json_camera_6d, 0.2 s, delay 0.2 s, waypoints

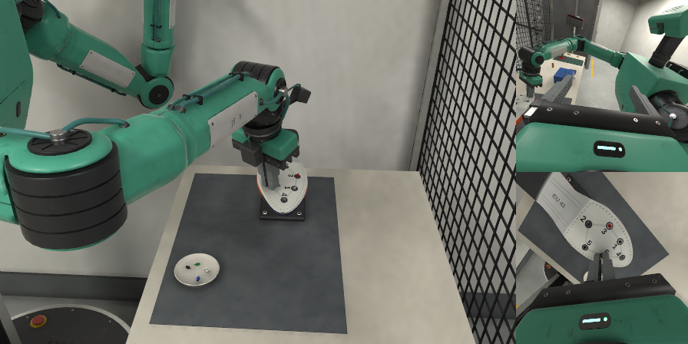R 22 16 934, 12 71 70, 77 37 -51, 4. L -255 -393 989, -17 61 -77, -98 -17 9, 110. Camera 713, -1 -83 -56
{"right": {"position": [0.022, 0.016, 0.934], "rotation": [0.622, -0.599, 0.504, 0.774, 0.374, -0.511], "gripper": 0.004}, "left": {"position": [-0.255, -0.393, 0.989], "rotation": [0.079, -0.771, -0.631, -0.982, -0.171, 0.086], "gripper": 0.110}}

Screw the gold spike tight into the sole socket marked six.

{"right": {"position": [0.022, 0.016, 0.934], "rotation": [0.767, -0.508, 0.391, 0.631, 0.489, -0.602], "gripper": 0.000}, "left": {"position": [-0.255, -0.393, 0.988], "rotation": [0.078, -0.771, -0.632, -0.982, -0.170, 0.087], "gripper": 0.110}}
